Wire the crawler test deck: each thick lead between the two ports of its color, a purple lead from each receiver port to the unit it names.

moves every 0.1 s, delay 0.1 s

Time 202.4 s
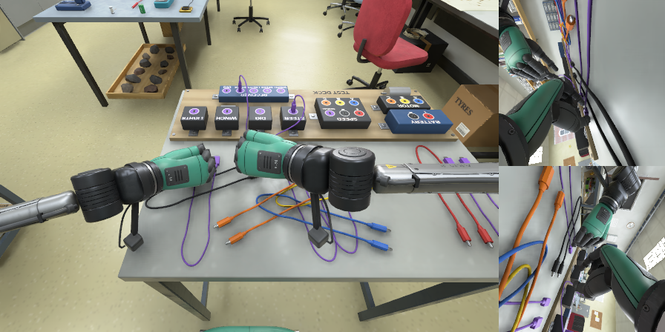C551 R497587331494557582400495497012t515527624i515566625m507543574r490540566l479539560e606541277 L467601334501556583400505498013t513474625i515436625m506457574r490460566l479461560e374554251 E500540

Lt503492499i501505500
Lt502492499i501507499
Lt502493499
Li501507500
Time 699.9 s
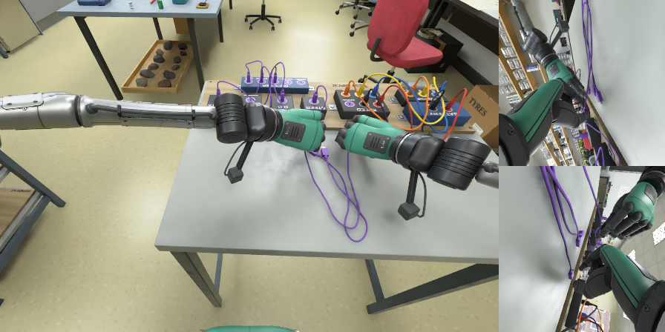C551 R556595351519556580404495526013t515527624i515567625m507543574r490540566l479539559e622545244 L528590347538556573410505543002t513466625i516441626m507455565r490458558l478459553e414537295 E500540

R499510501500504501500t500501500i500499500m500500501r499500500l500500501
R500510501t500502500i500498500m499500500l500501500
R500509500t501506499i501494499m500500498r500500498l500500499
R500507500t500499500i500499500m500501500r501500500l501500500
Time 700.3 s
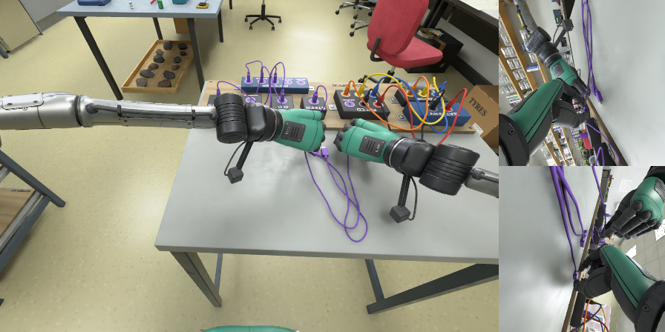C551 R556599351522557579405494531010t515529624i515565625m506543574r490540566l479539560e622548245 L528590347538556573410505543002t513466625i516441626m507455565r490458558l478459553e414537295 E500540

Rt501505499i500495499m500500499r500500499l500500499
R500504500t502497501i499504501m500500502r500500501l500500501
hold
Rt503496502i499505501r500500501
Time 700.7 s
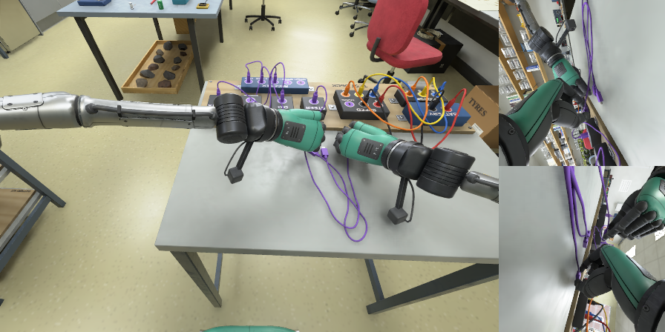C551 R556600352522556580405494531006t513531623i516561625m506544573r490540565l479539559e621549245 L529590347538556573410505543002t513466625i516441626m507455565r490458558l478459553e414537295 E500540

Ri499505501 L500500500
Rt502503501i500497501
Rt503505500
Rt503506500i501494500
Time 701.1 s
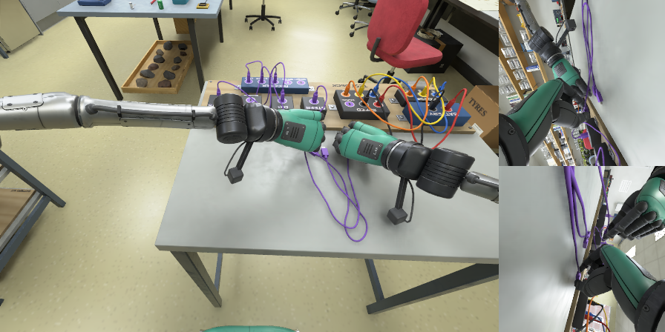C551 R555600352522556580405494531008t513531624i515564626m506543575r490540566l478539560e621549245 L529590347538556573410505543002t513466625i516441626m507455565r490458558l478459553e414537295 E500540

Rt502507500i501491499
Ri501490499
Ri501490499
Rt503506498i502490497m500500499
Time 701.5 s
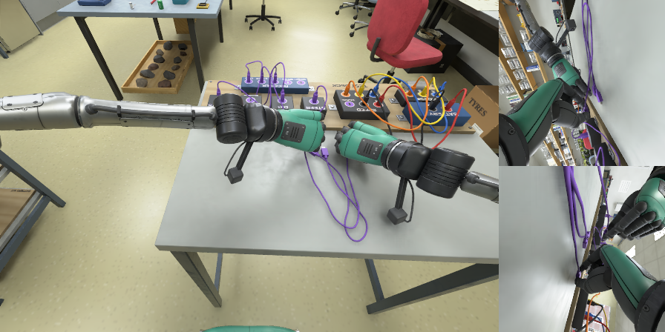C551 R555600352522556580405494530002t513535625i515561627m506543575r490540566l478539560e621549245 L529590347538556573410505543002t513466625i516441626m507455565r490458558l478459553e414537295 E500540

Rt503512496i503486495m500500497r500500497l501500497
Rt503517494i503481493
Rt503515495i503481493m500500497r500500497
Rt503516495i504480493m500500497r500500497l501500497
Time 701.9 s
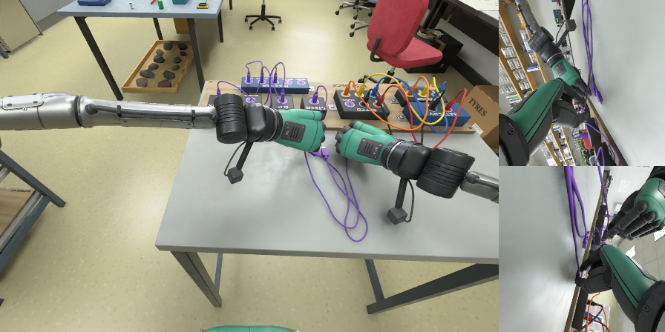C551 R555600352522556580405494530001t513537625i515561627m506544573r490540564l479539558e621549245 L529590347538556573410505543002t513466625i516441626m507455565r490458558l478459553e414537295 E500540

Rt503515495m500500497
Rm500500497r500500497
R502504499m500500497r500500497l500500498
R502505499
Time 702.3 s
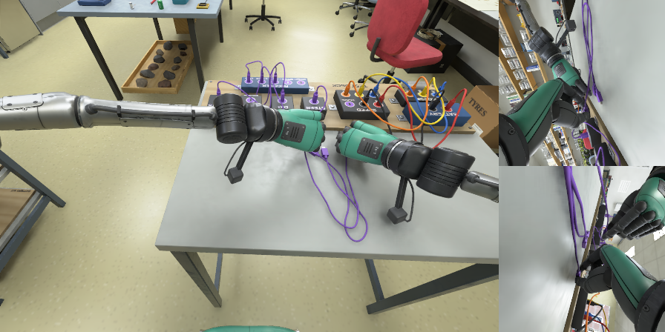C551 R555599352522556580405494530000t514537624i517561627m507544569r490540561l479539555e622549245 L529590347538556573410505543002t513466625i516441626m507455565r490458558l478459553e414537295 E500540

Rm500500497r500501497l500501498
hold
Rm500500497l500501499
hold
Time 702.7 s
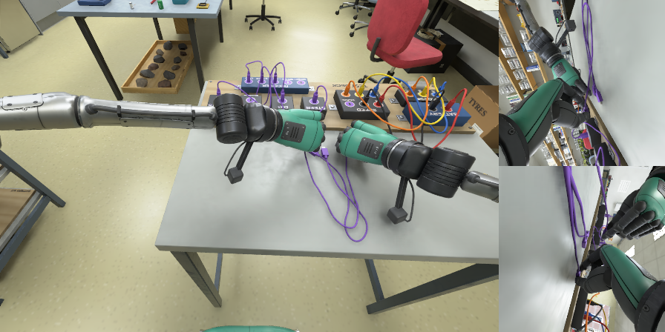C551 R555599352522556580405493530000t514537624i517561627m507544565r490541557l479540552e622549245 L529590347538556573410505543002t513466625i516441626m507455565r490458558l478459553e414537295 E500540

Rm500501498r499501499l500501499
Le498509499
Le496520497
R502505499498501499500r500502499 Le495530495
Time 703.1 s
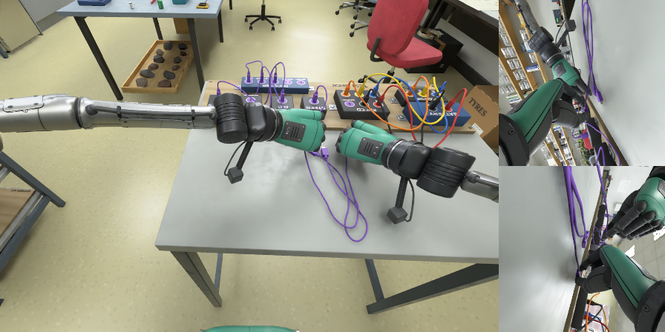C551 R555599352522556580405493530000t514537624i517561627m507545563r490542556l478541551e621549245 L529590347538556573410505543002t513466625i516441626m507455565r490458558l478459553e414538295 E500540

Le496534493
Le498538491
Le500539489
Le503539488
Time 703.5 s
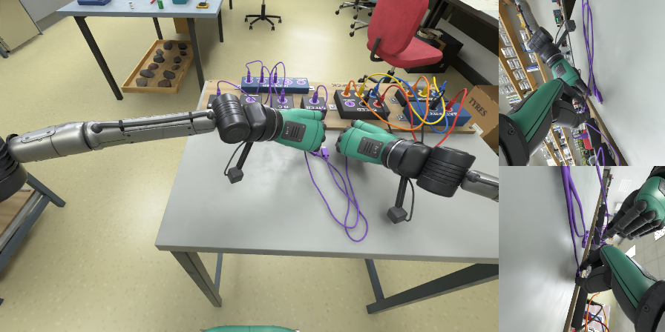C551 R555599352523556580405494531000t514537624i517561627m507545563r490543556l478541551e622549245 L529590347538556573410505543002t513466625i516441626m507455565r490458558l478459553e413550292 E500540

Le505539487
Le508539485
L500500500e507529488
Lt500491497
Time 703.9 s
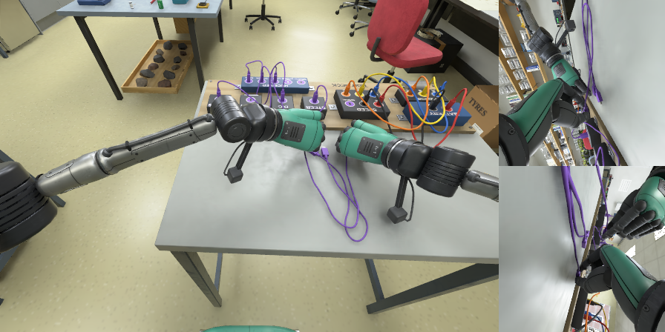C551 R555599352523556580405494531000t514537624i517561627m507545563r490543556l478541551e622549245 L529590347538556573410505543002t513466625i516441626m507455565r490458558l478459553e415566287 E500540

hold
L501500501
Rt504514495
hold
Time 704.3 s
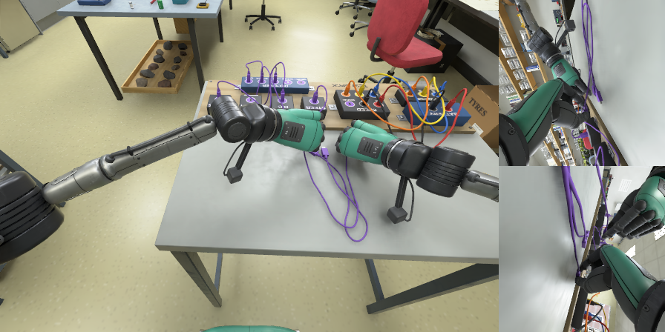C551 R555599352523556580405494531000t514537624i517561627m507545563r490543556l478541551e622549245 L528590347538556574410505543002t512465624i516441626m507455565r490458558l478459553e415569286 E500540

hold
hold
R501497498497500500500 L500492498497500501500
R500488497496500501500 L499483497493500503500
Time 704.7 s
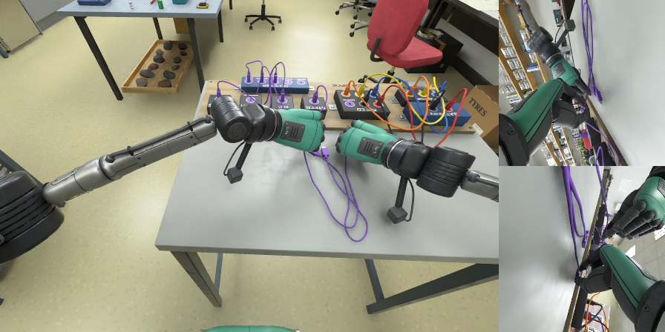C551 R555599352523556580405494531000t515537624i517561627m507545563r490543556l478541551e622549245 L529590347538556573410505543002t512465624i516441626m507455565r490458558l478459553e416569286 E500540

R499478497492500502500 L498471495486500506500t502490498
R499471497488501504500t502511497i500485495l500501500 L497464493479500510500t502491498i501508498
R499465496483501505500t502510497i499487495 L496456492473500513500
R498462495479501507500t502508498i499489496m500500501r500500501 L496453492470499514500t503489497i502510497r500500499l501500499
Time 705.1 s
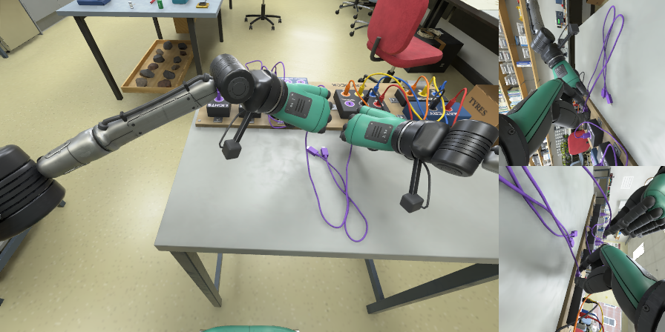C551 R555591350521566572406495533001t515536625i517559627m507545563r490543556l478542551e622544245 L527578344532574559409505542002t512465624i516441626m507455565r490458558l478459553e418562291 E500540

R497457494476500508500t502510497l501499501 L496451492468496513500t502488496i502512496m500500499
R497454494475501510500t502512496i502488496 L497453493469493511500t502487496i502514496r500499498l500500499
R497452493474502511500t501514496i502487496 L497459494472490508500t502485495i502515495m500500498
R497452494475504512500t501515495i502485495m500500499r500500499l500500499e491493526 L497468496476486505500t502490497i501511497l500500499
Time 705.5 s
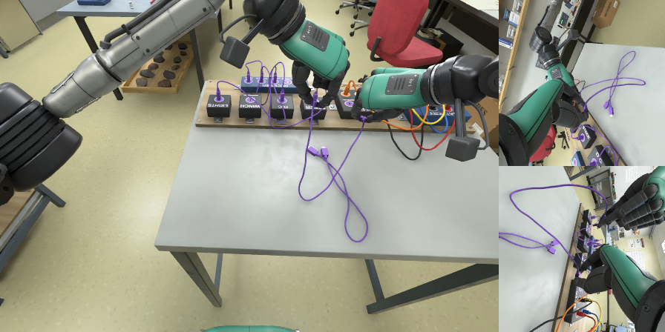C551 R554574347513587547406496535002t516535625i516559626m507545564r490543557l479541552e621540250 L525560340516596524406507533002t513465624i516441626m507455564r490457557l478459552e429546298 E500540

R497453495476507512500t502516495i503484495e491491525 L498478499478480502500t502492498i501508498m499500500
R499454496478510512500t502517494i503482493 L499485501481475500500m500500501r500500501l501500501
R500457497479512512500t501513496i502486496 L499490503485471497500e487496499
R502459498482515513500t500508498i501490497 L499491503489468496500m500501502r500501501
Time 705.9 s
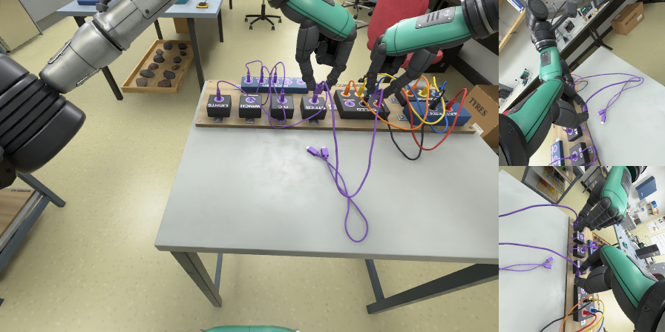C551 R553556344501599516411494546001t515536625i516559626m507545563r490543556l478541551e618537259 L525552339511599498401511503002t513465624i515441627m506455564r490457557l478459552e433539300 E500540

R502461499484518513500m500500501r500500501l500500501 L499493503491467495500
R503462499486520512500t501509497m500500502 L500495503493467495500i502510497
R504462500489522511500t501510497l501500501 L501496505494466495500t503490497i502511496m500500499
R505463500491523510500 L502497506494466495500t503488496i502512496m500499498r500499499l500500499
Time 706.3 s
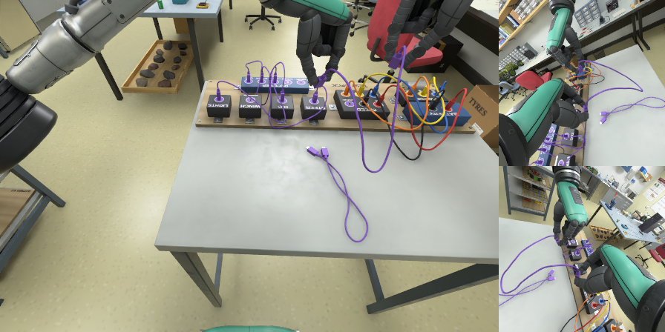C551 R553540343486599495427492567002t515535625i515559626m507545564r490543557l478541552e615534264 L525550340520598493411515458002t513465625i516441627m506456565r490458557l479459552e426539298 E500540

R506464500492524510500 L502498506493466494500t503486495i502513495
R508464499493525510500 L502498506493466494500t502485495i502514495e495492499
R513466497494525509500 L501498506494466495500t502484494i502516494r499500499e499490500
R518470495494525508500 L502498506494466495500e504490501
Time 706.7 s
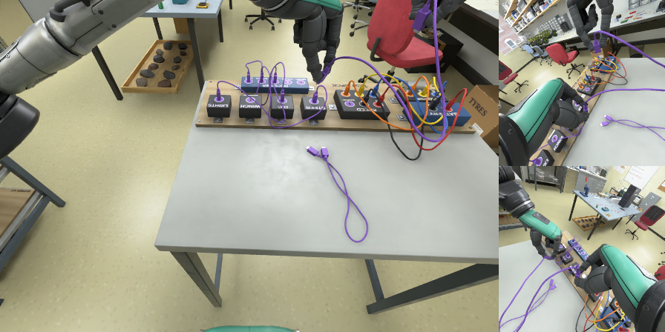C551 R556526343470595492454493589002t515535625i515559626m507545564r490543557l479541552e615530264 L526549343530595496440515421001t513465624i516441626m506455563r490457557l478459551e422537298 E500540

R525482493494524508500 L502499505494466495500
R529494493494522508500 L502500505493466495500t504484495
R528506494495519507500 L502500506493466495500
R521510495496515506500 L503500506494467495500
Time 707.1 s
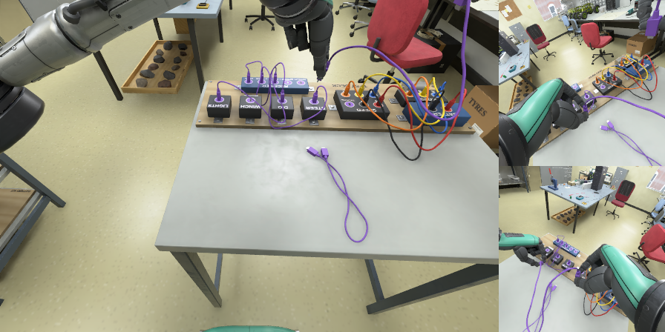C551 R565520341458591496485498599002t515535625i515559626m507545564r490543557l479541552e618528258 L527549346536593503483509402001t513465624i516442626m506455563r490457556l478459551e425534299 E500540

R512511496497510504500 L503500506494469495500
R506509498498506502500 L503500505495473496500t503486496i503513496m500500499e522492502
R502505499499503500500 L502500504497483497500t503488496i502512496
L501500502499493499500t502492498i501507498
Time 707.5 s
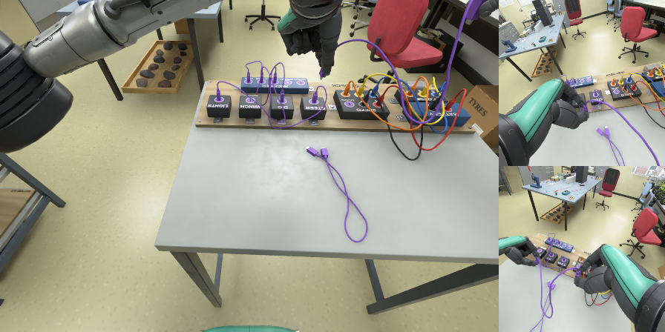C551 R570524340453588499499501600002t515535625i515559626m507545564r490543557l479541552e621530251 L528549348539591511523502403002t513465624i516441626m506455563r490457556l478459551e434531300 E500540

Lm500500501
Li501508498m500500502r500500501l500500501
hold
Rt500510497m500500501r500499501l500500501 L500499499
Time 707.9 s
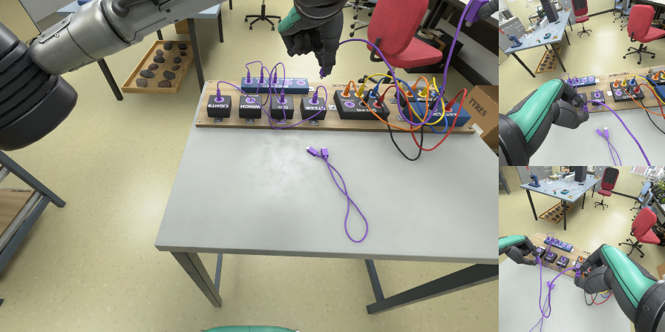C551 R570524340454589499499501600002t515535625i515559626m507545564r490543557l479541552e621530251 L528549349539591512526501403002t513465624i516441626m506455564r490457557l478459552e436531300 E500540

hold
hold
hold
hold
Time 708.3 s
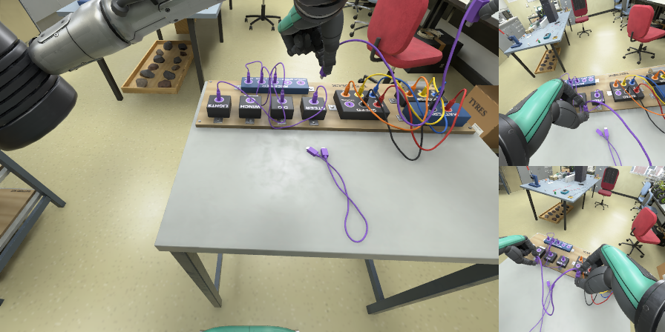C551 R570524340454589499499501600002t513535625i515559626m507545565r490542558l478541553e621530251 L528549349539591512526501403002t513465624i516441627m506455564r490457557l478459552e436530300 E500540

B501499500
B504495500
L500500500 B511487500
B520477500
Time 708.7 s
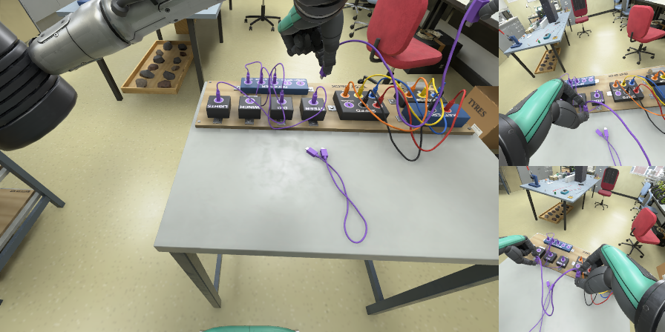C551 R570524340454589499499501600002t513535625i515559626m507545565r490542558l478541553e621530251 L528549349540591512526501403002t513465624i516441627m506455564r490457557l478459552e436531300 E500540

B528468500
R505503505499500501500 B533462500
B536459500
B536460499
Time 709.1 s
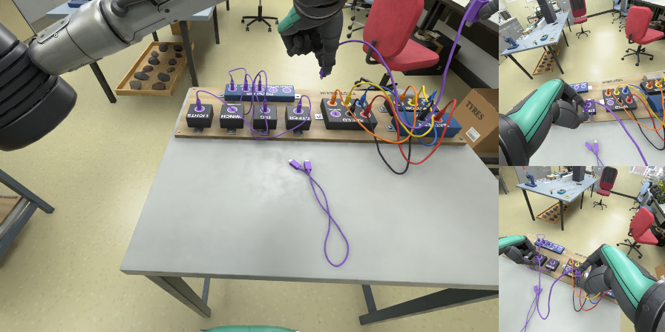C551 R570524340453588498499502600002t513535625i515559626m507545565r490542558l478541553e619530249 L528549349539591511526501403002t513465624i516441627m506455564r490457557l478459552e433530298 E500540

B533463499
B528468500
B521475500
B514484500
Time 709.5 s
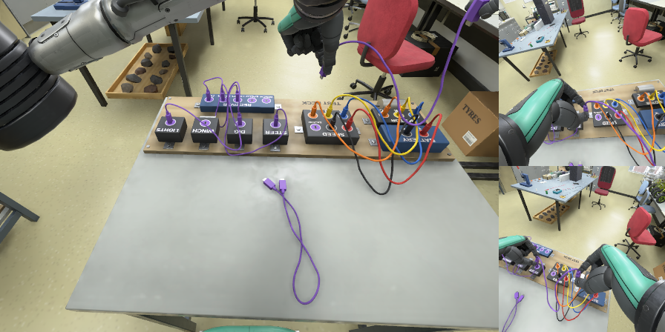C551 R570524340453588498499502600002t513535625i515559626m507545565r490542558l478541553e619530250 L528549349539591511526501403002t513465624i516441627m506455564r490457557l478459552e434530298 E500540

hold
hold
hold
hold
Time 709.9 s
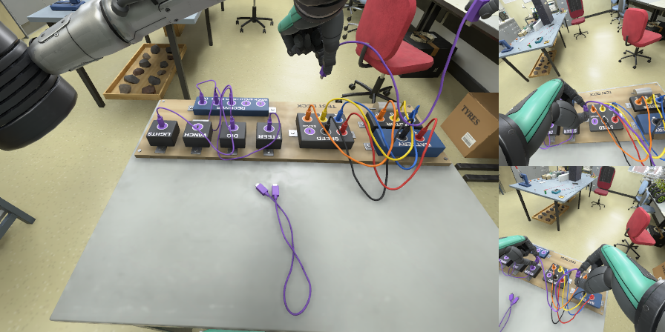C551 R570524340453588498499502600002t513535625i515559626m507545565r490542558l478541553e621530251 L528549349539591511526501403002t513465624i516441627m506455564r490457557l478459552e436530300 E500540

hold
hold
hold
hold
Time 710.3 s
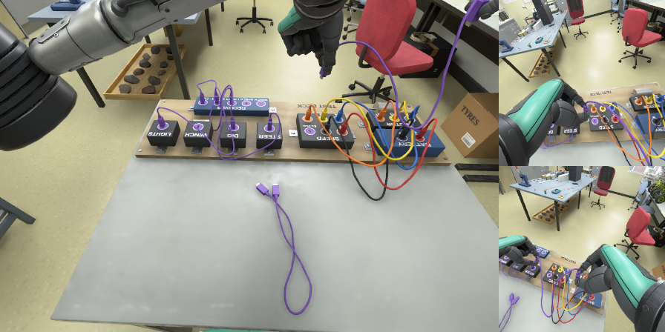C551 R570524340453588498499502600002t513535625i515559626m507545565r490542558l478541553e621530251 L528549349539591511526501403002t513465624i516441627m506455564r490457557l478459552e435530300 E500540

hold
hold
L501508502
L502516504
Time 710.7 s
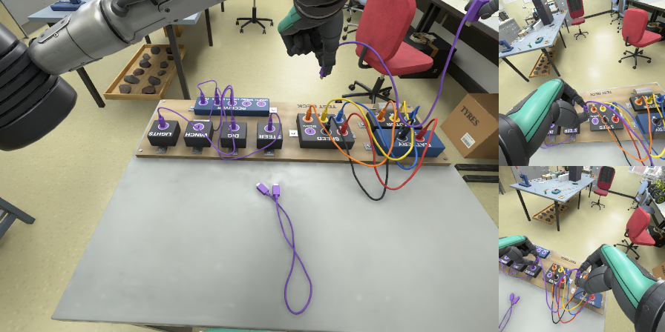C551 R570524340453588498499501600002t513535625i515559626m507545565r490542558l478541553e621530251 L528549349539591512526501403002t513465624i516441627m506455564r490457557l478459552e436531300 E500540

L502528506499499499500
L503535507499499498500
L503545507499499498500
L503549508499499498500e500522499
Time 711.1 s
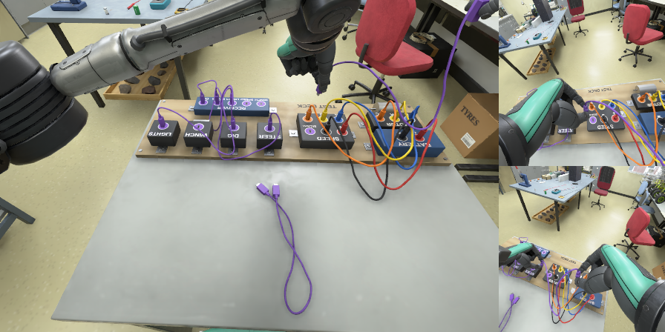C551 R570524340453588498499501600002t513535625i515559626m507545565r490542558l478541553e621530251 L529559351540591511526500404002t513465624i516441627m506455564r490457557l478459552e436536300 E500540

L502547506499499498500e499520498
L501540505t502491497i501509497m500501501r500500501e499517498
L500529502t502492498
L500520501500499500500
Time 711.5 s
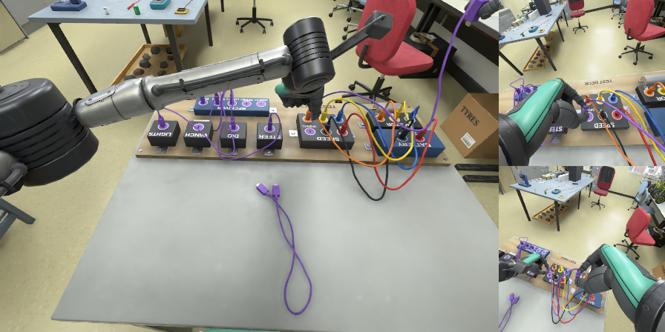C551 R570524340453588498499501600002t513535625i515559626m507545565r490542558l478541553e621530251 L530579353542590510527498404002t513465624i516441626m506456565r490457558l478459552e435544299 E500540

L500509500
Li501508498
hold
hold
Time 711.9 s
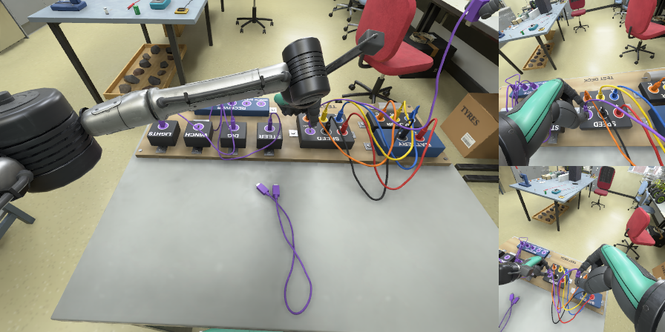C551 R570524340453588498499501600002t513535625i515559626m507545565r490542558l478541553e621530251 L530583353542590510528498404002t514466625i516441626m506456565r490457558l478459552e435547299 E500540

hold
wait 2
L500500500501504498500
L499501500503508497500
L499502501504510496500
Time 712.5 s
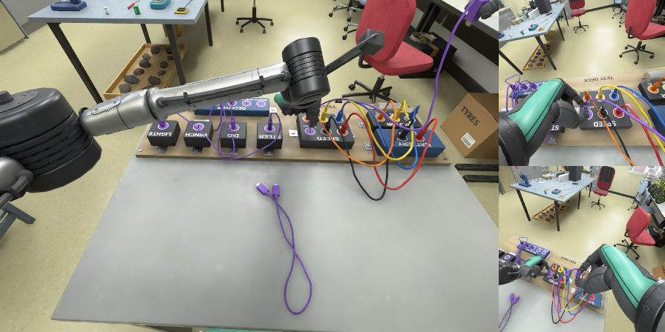C551 R570524340453588498499501600002t513535625i515559626m507545565r490542558l478541553e621530251 L530582353543590510527498404002t514465625i516441627m506456565r490457558l478459552e434547299 E500540

L499502501504510495500
L499502501503510495500
L499502501503510495500
L500502500504510495500
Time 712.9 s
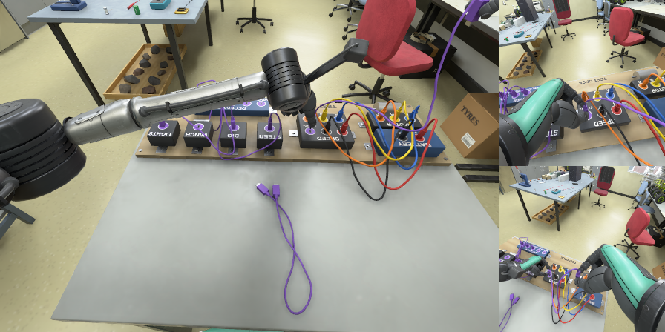C551 R570524340453588498499501600002t513535625i515559626m507545565r490542558l478541553e621530251 L530583354550587508513502401002t514465625i516441627m506456565r490457558l478459552e428550297 E500540

L499502500504510496500
L499502500502507497500
L500503500e496499499
hold
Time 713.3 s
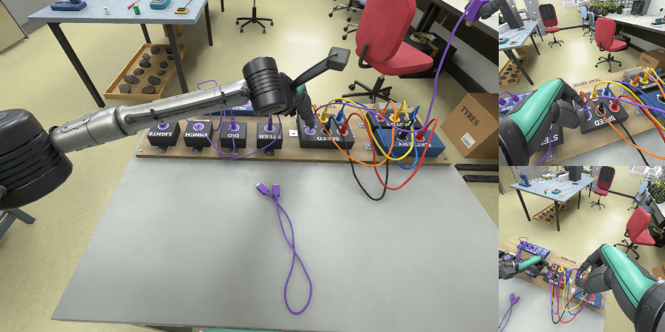C551 R570524340453588498499501600002t513535625i515559626m507545565r490542558l478541553e621530251 L530584354555583505501506400002t514465625i516441627m506456565r490457558l478459552e424552296 E500540

hold
Lt501491497
hold
hold
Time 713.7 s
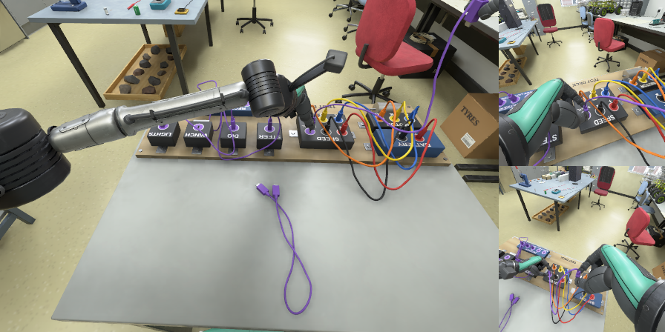C551 R570524340453588498499501600002t513535625i515559626m507545565r490542558l478541553e621530251 L530585354555583505500506400002t514465625i516441627m506456565r490457558l478459552e423551296 E500540

L499500499500497499500
L499501498500495497500
hold
L500502499500498499500
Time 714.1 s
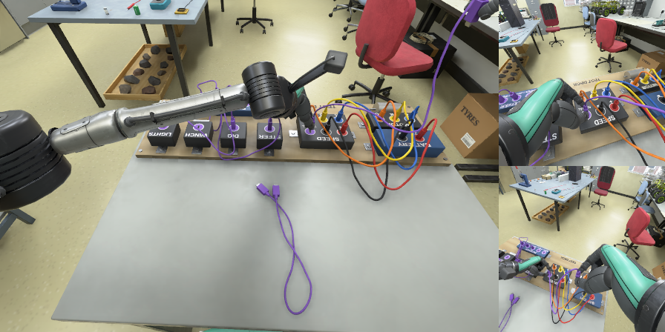C551 R570524340453588498499501600002t513535625i515559626m507545565r490542558l478541553e621530251 L530585354557582507504505400002t513465624i515441627m506456565r490457558l478459552e423552296 E500540

L500502500
L500503500
L500503500
L500504500
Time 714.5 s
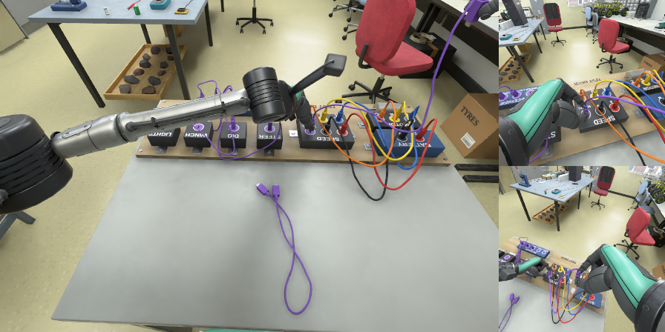C551 R570524340453588498499501600002t513535625i515559626m507545565r490542558l478541553e621530251 L530586353557582508506505400001t513465624i515441627m506456565r490457558l478459552e423553295 E500540

Lt501492498i502510497
L500503500t500490497i502512496m500499499r500500499l501500500
Lt500489497i502513496l501500499
Lt501487496i502514495m500499498r500500498
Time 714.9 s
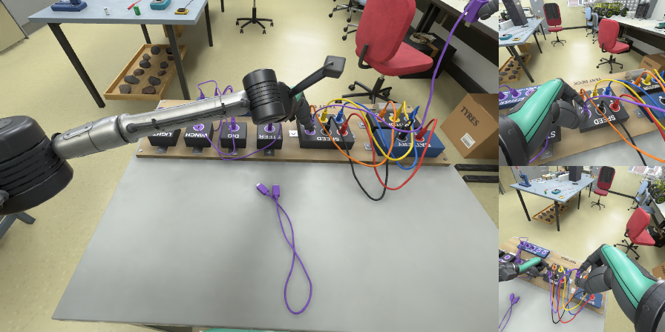C551 R570524340453588498499501600002t513535625i515559626m507545565r490542558l478541553e621530251 L530586354557582508506506400002t514465624i516441626m506456565r490457558l478459552e424554295 E500540

Lt501485495i502515494
Lt502484495i503516494r500499499
hold
L500503500499501500500
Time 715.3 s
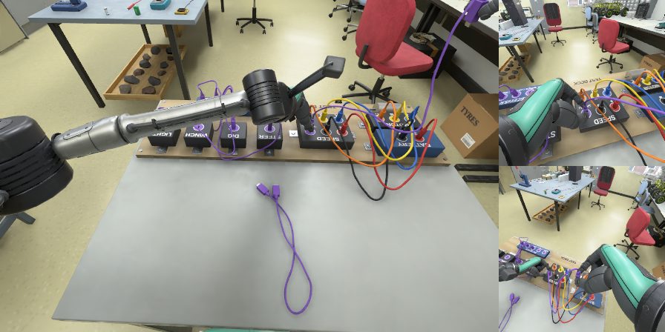C551 R570524340453588498499501600002t513535625i515559626m507545565r490542558l478541553e621530251 L530586354557582508506506400002t513465624i516442626m507455563r490457556l478459551e423554295 E500540

L499504501496505500500
L498504503493506500500
L498504502492497500500
L500503501494488501500
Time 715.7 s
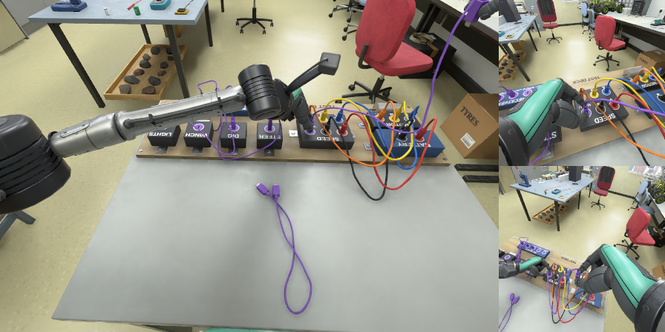C551 R570524340453588498499501600002t513535625i515559626m507545565r490542558l478541553e621530252 L529587354558582501501501400001t513465624i518442626m507455563r490457556l478459551e423553296 E500540

L502503499496484502500
L504502499499488502500
L504503499501499501500e503498501
L504503500503510499500e494498500
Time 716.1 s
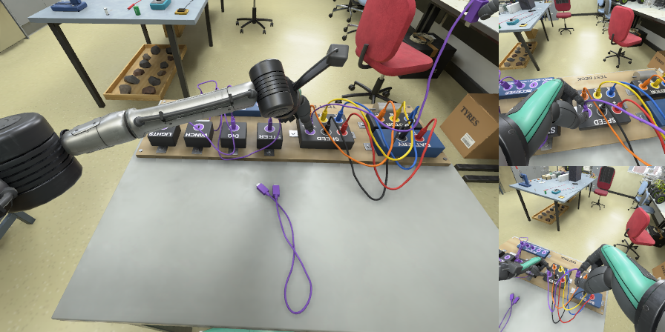C551 R570524340453588498499501600002t513535625i515559626m507545565r490542558l478541553e621530252 L529587354556583506517495402001t513465624i518442626m507455563r490457556l478459551e427553297 E500540

L501503501505516499500
L500504500506514500500
L499503499505503500500
L499503498504493500500
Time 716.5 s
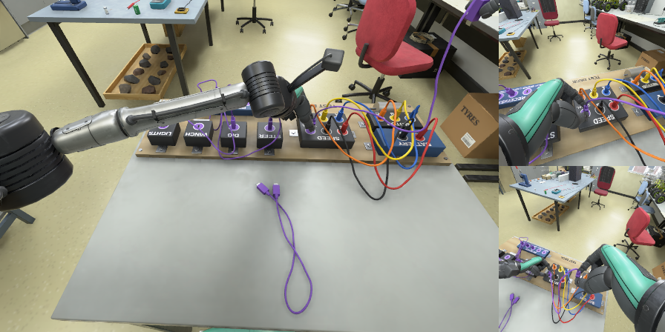C551 R570524340453588498499501600002t513535625i515559626m507545565r490542558l478541553e621530251 L530586354558582502502502400002t514465624i518442626m507455563r490457556l478459551e424552296 E500540

L500503499502492500500
hold
hold
L500503500
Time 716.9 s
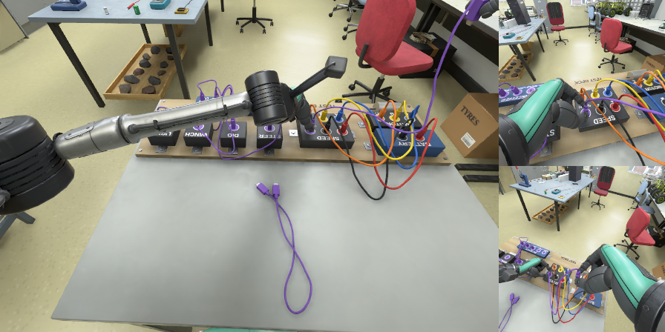C551 R570524340453588498499501600002t513535625i515559626m507545565r490542558l478541553e621530252 L530586353557582509508505400002t513465624i518442626m507455563r490457556l478459551e424554296 E500540

hold
hold
hold
hold
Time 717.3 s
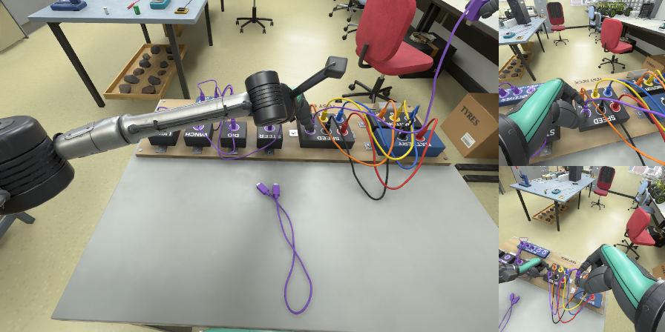C551 R570524340453588498499501600002t513535625i515559626m507545565r490542558l478541553e621530252 L530587353557582509508505400001t513465624i518442626m507455563r490457556l478459551e424554296 E500540

L500503501500498500500
L500503501500497500500
L500503500500496500500
L501503500500496500500
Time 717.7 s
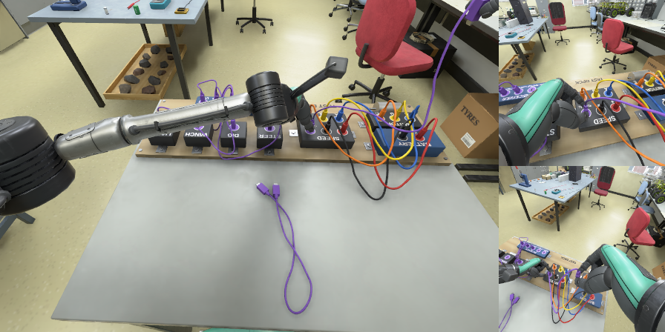C551 R570524340453588498499501600002t513535625i515559626m507545565r490542558l478541553e621530252 L530587353557581510510505401002t513465624i518442626m507455563r490457556l478459551e424554296 E500540

L501503500500496500500
L501504500500496501500t503485495i501516494
L501505501500501501500
L501506502500505501500
